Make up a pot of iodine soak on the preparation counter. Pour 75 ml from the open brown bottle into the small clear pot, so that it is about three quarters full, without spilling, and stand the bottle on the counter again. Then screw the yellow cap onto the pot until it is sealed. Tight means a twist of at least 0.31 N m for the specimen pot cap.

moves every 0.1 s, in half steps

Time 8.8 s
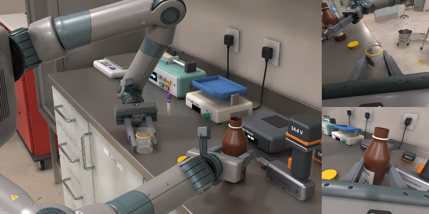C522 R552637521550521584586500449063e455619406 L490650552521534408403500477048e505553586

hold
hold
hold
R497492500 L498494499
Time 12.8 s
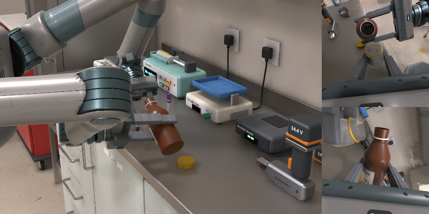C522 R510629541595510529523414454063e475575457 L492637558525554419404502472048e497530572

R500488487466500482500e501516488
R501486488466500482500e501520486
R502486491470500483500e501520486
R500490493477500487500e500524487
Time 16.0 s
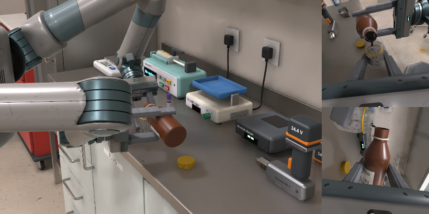C522 R511624539596503527507401485063e475579454 L492638558525554420404502472048e497530572

R497492498492500497500
R496492499
R496492499
hold
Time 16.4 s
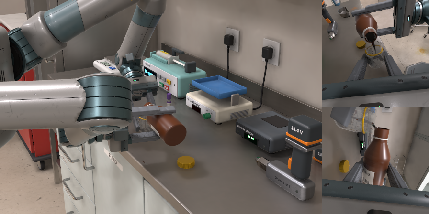C522 R511624539596503527506401488063e475577455 L492638558525554419404502472048e497530572

hold
hold
hold
R498496499497500498500
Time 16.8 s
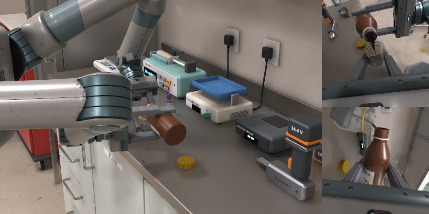C522 R511624539596503527506401488063e475577455 L492638558525554420404502472048e497530572

R498494499
hold
hold
hold
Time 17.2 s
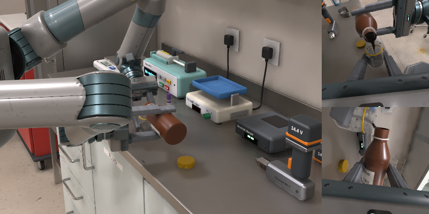C522 R511623539596502527505401489063e475576455 L492638558525554419404502472048e497530572

hold
hold
R497496498498500499500
hold
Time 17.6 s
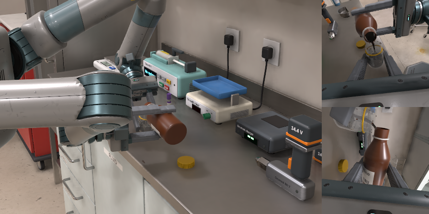C522 R511623539596502527505401490063e475576455 L492638558525554420404502472048e497530572

R496494499497500498500
hold
hold
hold
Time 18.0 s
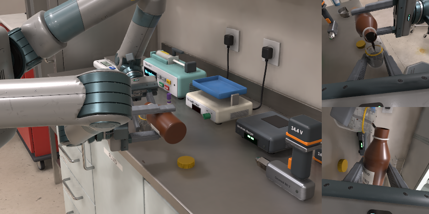C522 R511623539596502527504401491063e475576456 L492638558525554420404502472048e497530572

hold
hold
hold
R497496498498500499500
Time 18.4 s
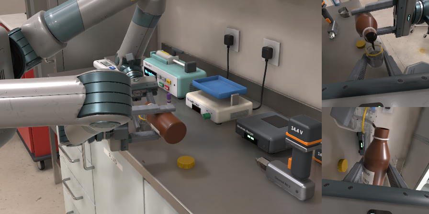C522 R511623539596502527504401491063e475576456 L492638558525554420404502472048e497530572

R497494498497500498500
hold
hold
hold
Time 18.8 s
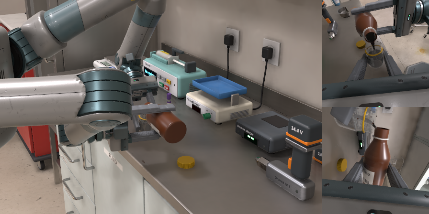C522 R511623539596501527504400492063e475575456 L492638558525554420404502472048e497530572

hold
hold
hold
hold
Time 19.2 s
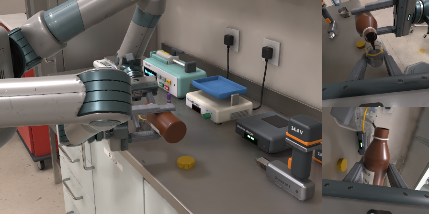C522 R511623539596501527504400492063e475575456 L492638558525554420404502472048e497530572

hold
hold
hold
hold
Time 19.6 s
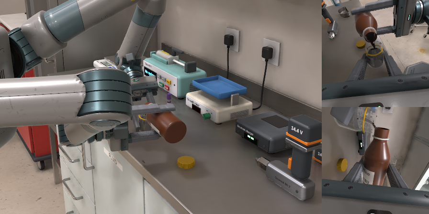C522 R511623539596501527504400492063e475575456 L492638558525554420404502472048e497530572

hold
hold
hold
hold
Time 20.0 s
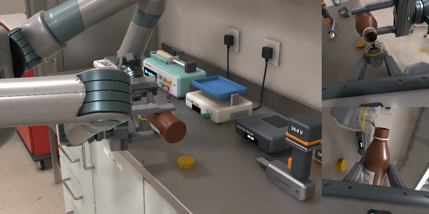C522 R511623539596501527504400492063e475575456 L492638558525554420404502472048e497530572

R498496499498500499500
hold
hold
hold
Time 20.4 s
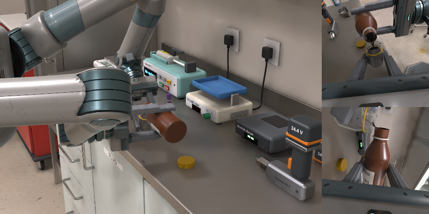C522 R511622539596501527503400493063e475575456 L492638558525554420404502472049e497530572

hold
hold
hold
hold
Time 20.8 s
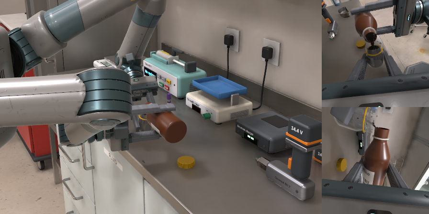C522 R511622539596501527503400493063e475575456 L492638558525554420404502472049e497530572

hold
hold
R496498499
R497506498509500504500
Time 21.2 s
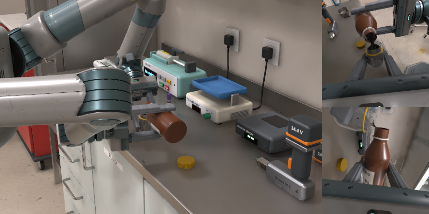C522 R511622539596501527503400493063e475575456 L492638558525554420404502472049e497530572

R497514498520500510500
R497520498529500515500
R497522500531500516500
R496520502528500513500
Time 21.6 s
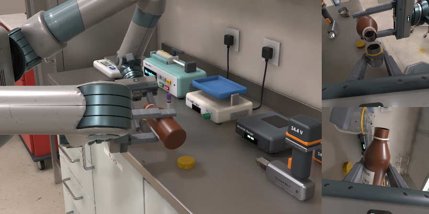C522 R511626539596505527511403479063e475580453 L492638558525554420404502472049e497530572

R496514502522500511500
R494510501515500506500
R496502499508500503500
hold
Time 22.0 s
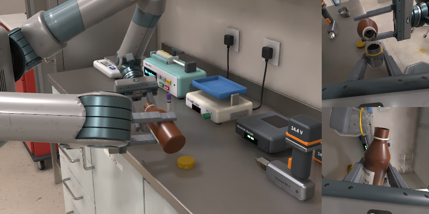C522 R510628539596506528515406471063e475585451 L492638558525554420404502472049e497530572

hold
hold
hold
hold
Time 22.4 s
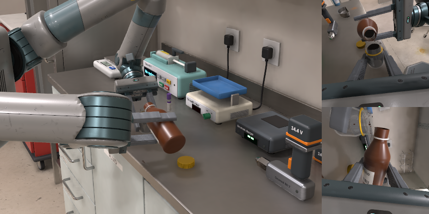C522 R510628539596506528515406471063e475585451 L492638558525554420404502472049e497530572

hold
hold
hold
hold
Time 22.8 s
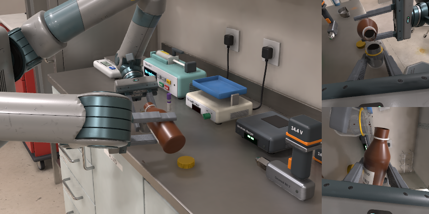C522 R510628539596506528515406471063e475585451 L492638558525554420404502472049e497530572

hold
hold
R497498500504500501500
R497498500509500504500
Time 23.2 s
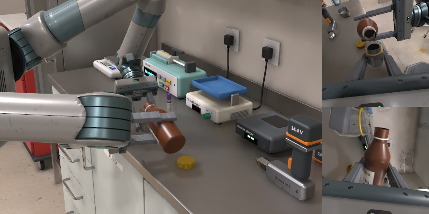C522 R510628539596506528515406470063e475585451 L492638558525554420404502472049e497530572

R497496500520500510500
R496494502531500516500
R496494499540500520500
R496494499543500523500
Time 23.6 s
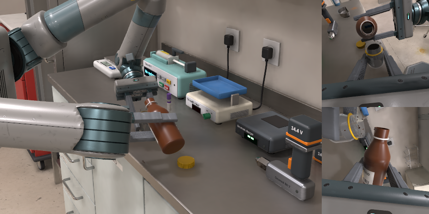C522 R510628539595510529522412457063e475589448 L492638558525554420404502472049e497530572

R499494492543498523500
R505494484543498523500 L497498498
R508494476544500521500 L498500496498500499500
R512492471544500521500 L499502492
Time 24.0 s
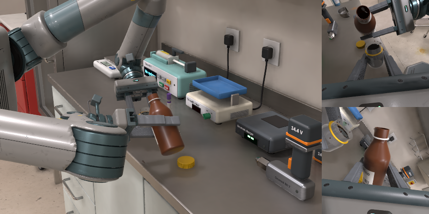C522 R511627537593515532533431435063e473594439 L492638558525553419404502472049e497530572

R514490468543500523500 L501504488494502498500
R520488467545500524500 L504506485491502498500
R531488466545498524500 L504510481490502497500
R547490465545496524500 L505512476487504498500
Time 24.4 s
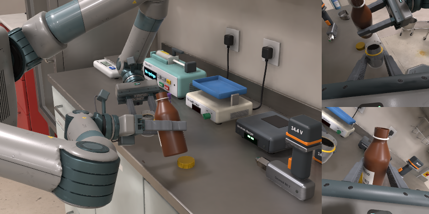C522 R515626532591519537541454421063e470600427 L493639556525549417404502473049e498533574

R572494462543494523500 L506516472485504496500
R591498459539492522500 L507516470482504497500
R607500458536490519500 L509516469482504497500
R613502460530488517500 L507514470484504498500
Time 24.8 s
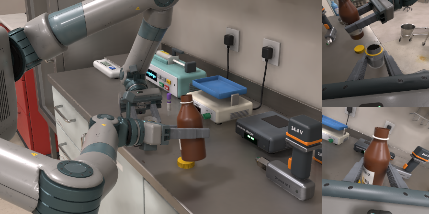C522 R530626526587520545549478416063e464602414 L495642551523541412403501475049e501539577

R617502461528488516500 L507514475487504498500
R615502461526488515500 L504512478488504499500
R602504464522488514500 L502512484491502498500
R586510470519490512500 L501512488493502500500
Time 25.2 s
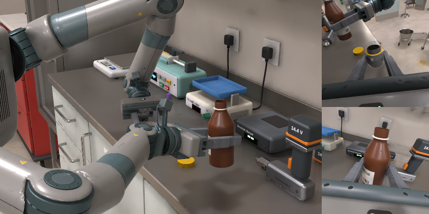C522 R548627521582521554556494417063e461602407 L496645548522535409403500477049e503544578

R560520477512494507500 L500514493496500499500
R536532485 L498516496
R516542492504498501500 L497518498
R505544496 L497518498
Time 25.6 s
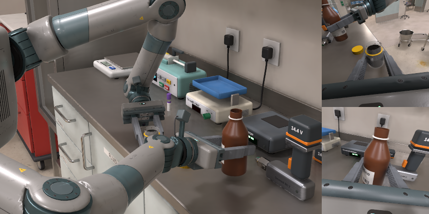C522 R555633519580520557558499419063e460606406 L496648547522534408403500477049e504548580

R500534497 L498514499
R497522498500500500500 L498512499e506520492
L497508500e506516489
hold
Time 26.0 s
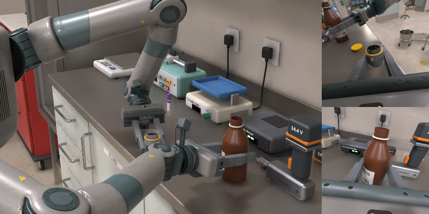C522 R555637518580520557558499419063e459610407 L496650547522534408403500477049e505551579

L497500498
R497498500
L497498498
hold
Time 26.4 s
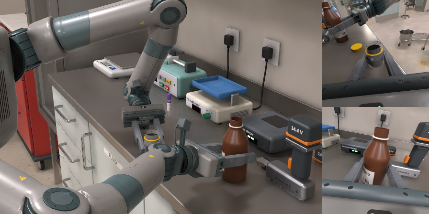C522 R555637518580520557558499419063e459611407 L496650547522534408403500477049e505552579

hold
R497496498500500500537
hold
hold
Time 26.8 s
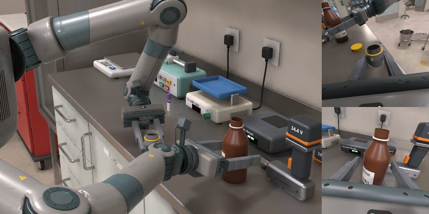C522 R555637518580520557558499419100e459610407 L496650547522534408403500477049e505552579

hold
hold
hold
R494496495500500500492
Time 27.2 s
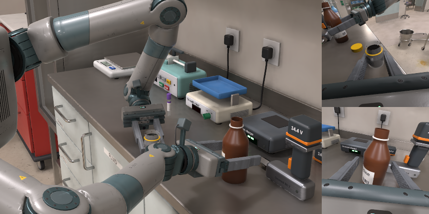C522 R555637518580520557558499419100e459610407 L496650547522534408403500477049e505552579

R484494491
R464486475
R441476458
R419468441
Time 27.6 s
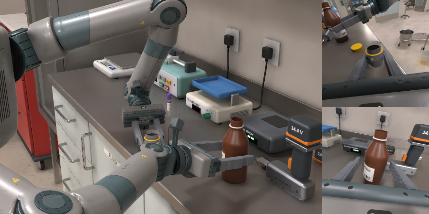C522 R549635514580521557558499418092e457609403 L496650547522534408403500477049e505552579

R407464434
R412468441499500502500
R427474457495500506500
R445484483489500514500
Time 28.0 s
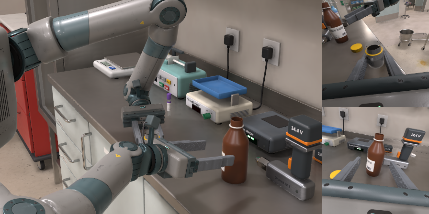C522 R536630506580523556558499418092e450605391 L496650547522534408403500477049e505552579

R461490505482498521500
R469496521475498529500
R470500530472498534500
R469500531469498537500
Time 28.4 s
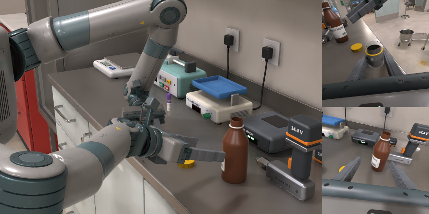C522 R531630509574541553559498419092e455587393 L496650547522534408403500477049e505552579

R467500533467498540500
R467498530467498540500
R466498532467500540500e523332603
R464498531467498540500e513344612
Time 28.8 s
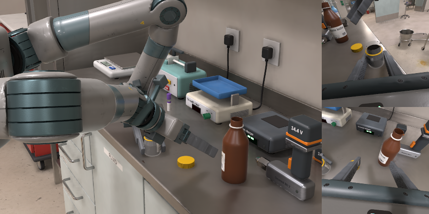C522 R526630515562565544560497420092e461560406 L496650547522534408403500477049e505552579

R464498531467498540500e506360618
R464496531467498540500e501378621
R464494531467498540500e501408614
R461494531469498541500
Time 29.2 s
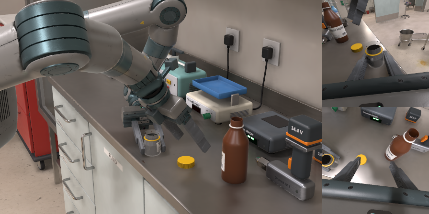C522 R522630519546583531562496421092e462539424 L496650547522534408403500477049e505552579

R461494531469498541500
R463498532470496543500
R469500534470496543500
R475506536470496543500
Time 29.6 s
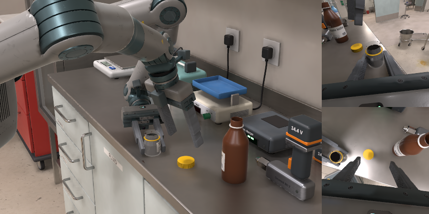C522 R518630524527594519563497423092e464537439 L496650547522534408403500477049e505552578

R483512540471496541500
R491516538475496536500
R499518534479496532500
R506518525484498521500e520564580
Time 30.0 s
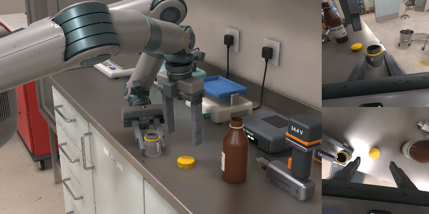C522 R517633531504600503566500425092e469545456 L496650547522534408403500477049e505552578

R508518516490500513500e516558555
R507514508e512548527
R505508504e509536512
R503502500
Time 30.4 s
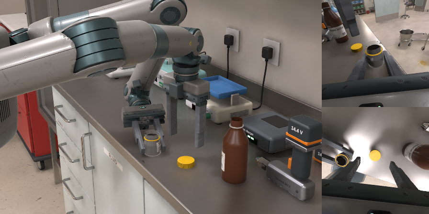C522 R518635532500600500566500424092e471552462 L496650547522534408403500477049e505552578

hold
hold
hold
R497500500500500500478
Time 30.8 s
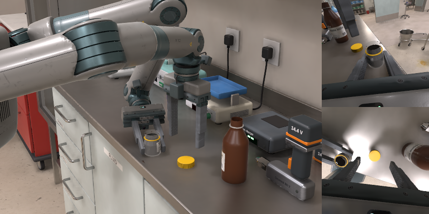C522 R519635532500600500565500424092e471553462 L496650547522534408403500477049e505552578

R497506500
R497522500
R497538500
R497556500500498500500
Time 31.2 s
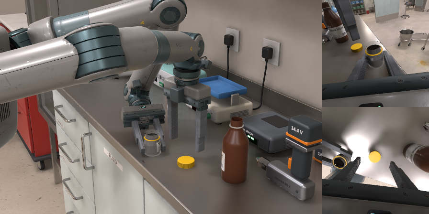C522 R519639533500600500565500424092e472555463 L496650547522534408403500477049e505552578

R496568502
R496568502e507542510
R496562502
R497542500
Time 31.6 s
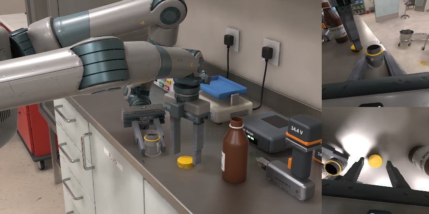C522 R519650533500600500566500425070e473562464 L496650547522534408403500477049e505552578

R497526500
R498512499
hold
hold
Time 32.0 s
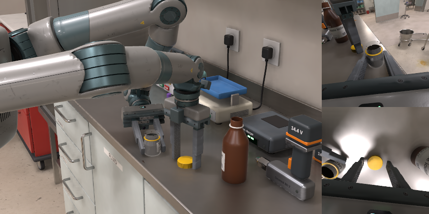C522 R519653533500600500566500425070e473564464 L496650547522534408403500477049e505552578

hold
hold
R496498499500500500468
hold
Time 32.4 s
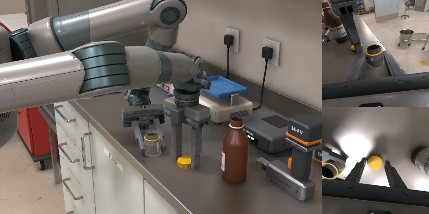C522 R519653533500600500566500425047e473564464 L496650547522534408403500477049e505552578

hold
hold
hold
hold
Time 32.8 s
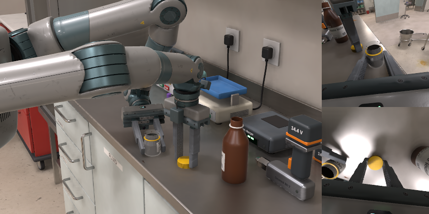C522 R519653533500600500566500425047e473564464 L496650547522534408403500477049e505552578

R498494499
R498486499
R497468498
R497448498
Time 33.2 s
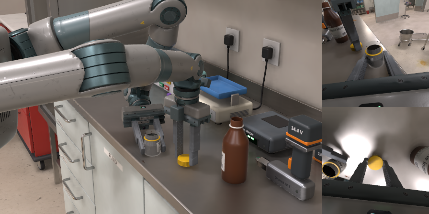C522 R519650533500600500566500425047e473563464 L496650547522534408403500477049e505552578

R497426498e493462502
R494414501e489454504
R487412508
R472424517
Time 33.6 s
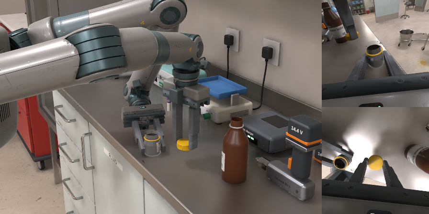C522 R518639534500600500566500425047e472556463 L496650547522534408403500477049e505552578

R451446531
R432470546e490472523
R414490560e490478533
R405502566e490482540
